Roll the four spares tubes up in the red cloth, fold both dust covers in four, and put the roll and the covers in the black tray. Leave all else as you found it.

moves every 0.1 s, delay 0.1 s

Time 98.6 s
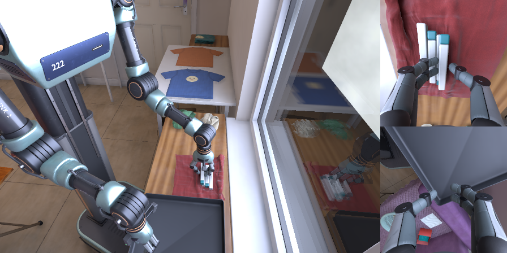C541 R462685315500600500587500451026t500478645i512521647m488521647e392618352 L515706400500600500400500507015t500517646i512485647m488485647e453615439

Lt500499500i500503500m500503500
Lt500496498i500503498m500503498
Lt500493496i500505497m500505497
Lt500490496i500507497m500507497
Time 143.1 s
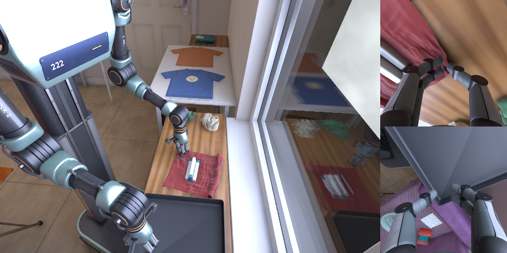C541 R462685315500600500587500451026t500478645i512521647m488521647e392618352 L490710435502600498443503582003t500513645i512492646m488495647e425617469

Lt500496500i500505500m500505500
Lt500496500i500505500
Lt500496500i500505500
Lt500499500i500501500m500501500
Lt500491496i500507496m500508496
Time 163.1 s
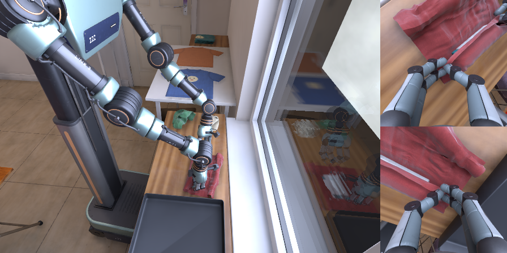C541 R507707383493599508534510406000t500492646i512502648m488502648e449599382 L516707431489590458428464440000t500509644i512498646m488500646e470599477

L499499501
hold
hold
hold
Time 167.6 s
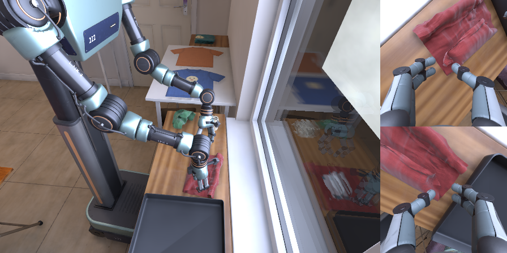C541 R509695379501600509541508409031t500475645i512523646m488523647e434608384 L519694435497591459423472443031t500524645i512476646m488477646e452609481

hold
hold
R499499500
hold
L499500500
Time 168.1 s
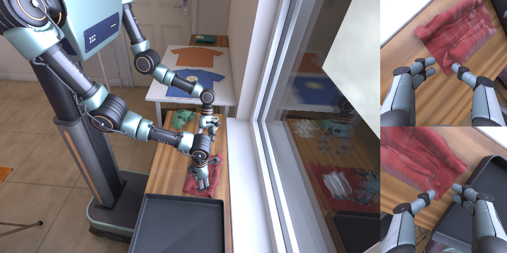C541 R509695379501600508542507409031t500475645i512523646m488523647e435608384 L519695435496591459423472443031t500524645i512476646m488477646e452609481

R500500500 L500500500
hold
hold
hold
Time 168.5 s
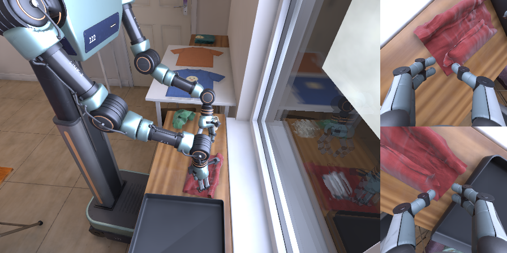C541 R510695379501600508542507409031t500475645i512523646m488523647e435608384 L520695435496591459423472443031t500524645i512476646m488477646e452609481

R500498502501496499500t500504500i500496500m500496500 L501498501501504499500t500496500i500504500m500503500
R501497504501492498500t500505500i500495500m500495500 L503497502502507497500i500505500m500504500
R503496506501488497500t500505500 L505496503503511495500t500496500
R505495508502485496500t500505499i500496499m500496499 L506495504503514494500t500500501i500501500m500499500
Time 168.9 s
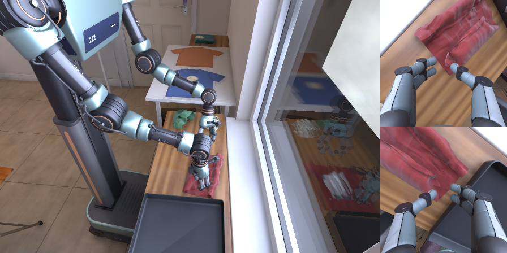C541 R510694380502600510552507415023t500480645i512519646m488519647e435608384 L521694436496592462416477451024t500521645i512480646m488480646e454608481

R506494509502483496500t500501500i500499500m500499500 L507494504503515493500t500495499i500504499m500503500
R506494509502483496500 L508494504503515493500t500499500i500501500m500502500
R505494509502483496500 L508494504504516493500t500495498i500504499m500504499
R505495509502483495500 L508494504504516493500t500501500i500500501m500501500
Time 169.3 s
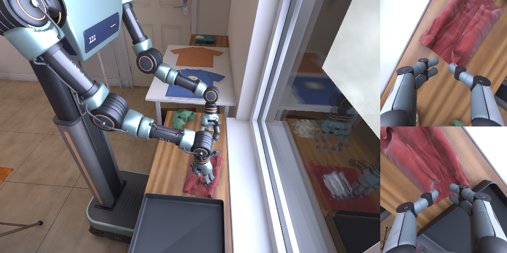C541 R513692384505599514572506431020t500481645i512518646m488518646e436607385 L525692438498594467405488471019t500518645i512483646m488482646e456607480

R506495509502483495500 L507495504504516493500
R505495508502482496500 L507494504504515493500t500502501m500500501
R505494508502483496500 L507494504503515493500
R505494508502483496500 L507494505503515493500
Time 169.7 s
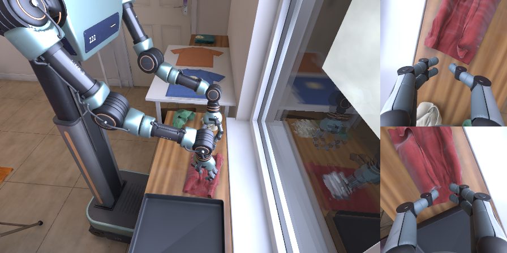C541 R517690388508598519589501455020t500481645i512518646m488518647e437607386 L529690440501596473400501497020t500519645i512482647m488482647e457607479

R506494509502483496500 L508495505504516493500
R505495508502484496500 L507495504504515493500
R504496506502487497500 L505495503503512495500
R503497505501490498500 L503497503502508496500
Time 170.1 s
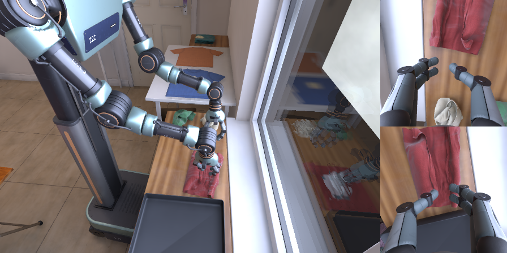C541 R519689391508597523597498474020t500481645i512518646m488518647e439606386 L532688441505597477402508516020t500519645i512482647m488482647e457606478

R501497503501495499500 L502498501501504498500
R499498501 L499499501
hold
hold
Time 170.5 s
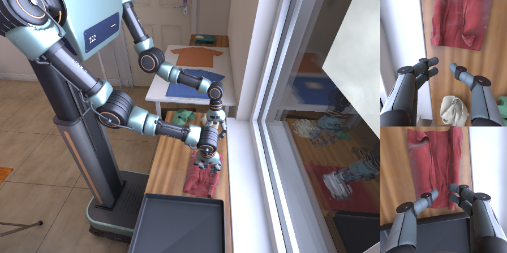C541 R520688392508597524598497479020t500481645i512518646m488518647e440605386 L533688441505597477402510519020t500519645i512482647m488482647e457606478

B501499499
B506493496
B514483490
B520475486
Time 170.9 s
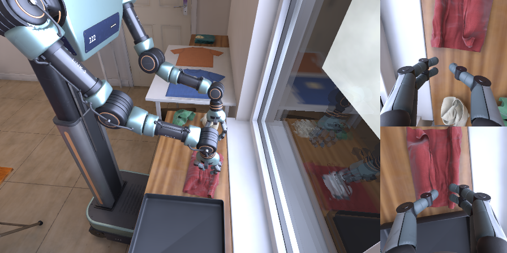C541 R520687388509597523597497477020t500481645i512518646m488518647e441605381 L534688437505597477403510521020t500519645i512482647m488482647e460606474

B519477486
B511487492
hold
hold
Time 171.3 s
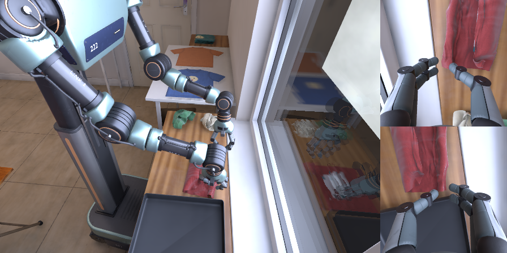C541 R524689373508597525597498474020t500481645i512518646m488518647e443605373 L539689422504598478403509523020t500519645i512482647m488482647e464606464

hold
hold
R502502495500500500500
R503502494
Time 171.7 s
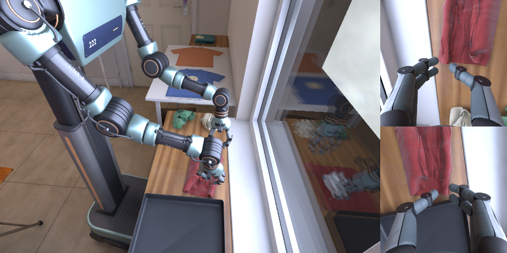C541 R523688377509597523597497475020t500481645i512518646m488518647e443605374 L538688426504597477403510523020t500519645i512482647m488482647e464606466

hold
hold
hold
R498498502
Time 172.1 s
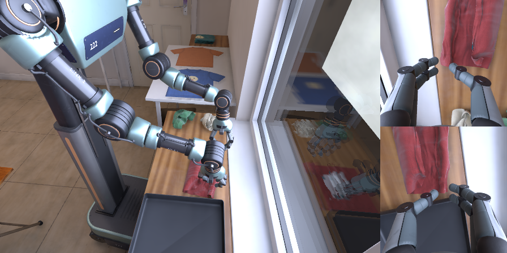C541 R523688376509597523597497475020t500481645i512518646m488518647e443605373 L538688425505597477403510523020t500519645i512482647m488482647e464606465

R499503500e503502499 L499503500e503503500
R500511499e503510499 L500511499e503510500
R500518499e502517499 L501518499e503517500
R500520500e502520499 L500520500e502520500
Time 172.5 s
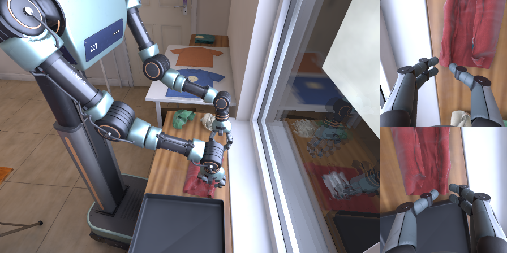C541 R523694376509597523597497475020t500481645i512518646m488518647e443609373 L538694425504597477403510523020t500519645i512482647m488482647e465610465

R499517500e501520500 L499517501e501520500
R498510501e501513500 L498510501e501513500
hold
R499499500
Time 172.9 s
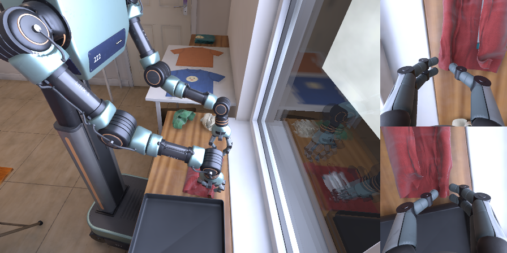C541 R523698376509597523597497475020t500481645i512518646m488518647e443615373 L538698425505597477403510523020t500519645i512482647m488482647e464616465

hold
hold
hold
R503502500500500497500
R508505499499501494500
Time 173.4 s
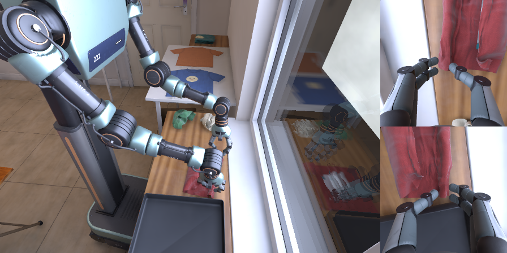C541 R523698376510597523597497475020t500481645i512518646m488518647e443615373 L538698425504597477403510523020t500519645i512482647m488482647e464616465

R512508498499501490500
R514510497499501489500
R510511498500501491500
R506509499500500495500
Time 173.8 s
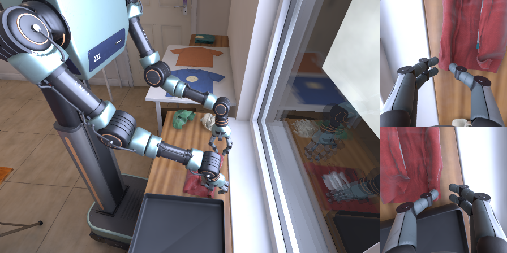C541 R529703375523595522595483473020t500481645i512518646m488518647e443615372 L538698425505597477403510523020t500519645i512482647m488482647e464616465

R502508499500500497500
R500506500
R498507501499500500500
R498506501
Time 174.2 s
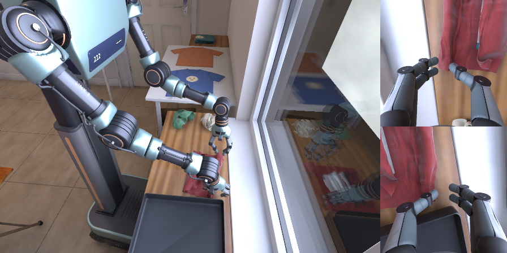C541 R530706374526594522594480473020t500481645i512518646m488518647e445614371 L538698425505597477403510523020t500519645i512482647m488482647e464616465

R498505501
R499504500
R498503500499500500500
R498502500
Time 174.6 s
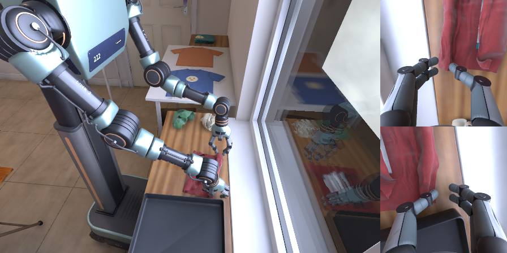C541 R530709374526594521594480474020t500481645i512518646m488518647e447613371 L538698425505597477403510523020t500519645i512482647m488482647e464616465

hold
hold
R500501500499500499500
R501501500
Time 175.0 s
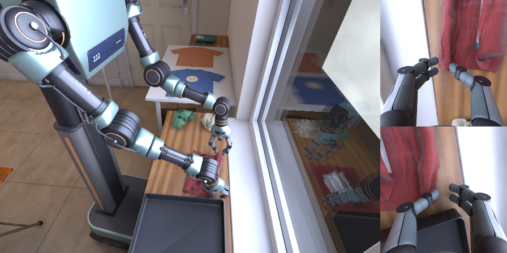C541 R530709375526594520594480474020t500482645i512518646m488518647e447613371 L538698425505597477403510523020t500519645i512482647m488482647e464616465

R503501499500501497500t500499501
R505501498500501496500
R505501498499500496500
R505501498499500496500t500498501
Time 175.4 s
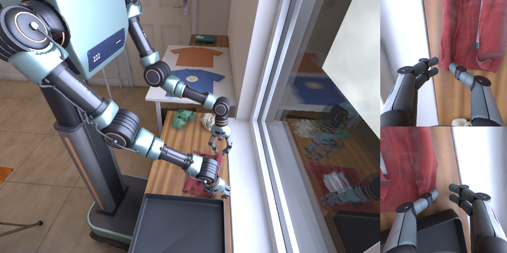C541 R532709374530593519593476473020t500481645i512518646m488518647e447613371 L538698425505597477403510523020t500519645i512482647m488482647e464616465

R505501499499501496500
R506501499499501496500t500498502
R506501499499500496500
R505501498500500496500
